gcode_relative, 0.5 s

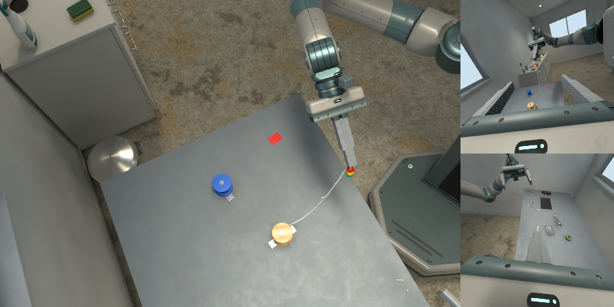R 483 -278 1257, 43 70 -58, 85 -53 0, 0. L 543 66 1238, -18 -98 -7, -97 19 -16, 128. Camera 929 -123 2305, -24 -34 -91, -65 75 -11

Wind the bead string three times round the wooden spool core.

T1 G91 G1 X52.8 Y58.8 Z-60.6 A-0.1 B-0.3 C0.7 S0.0
T2 G91 G1 X0.2 Y0.4 Z-0.1
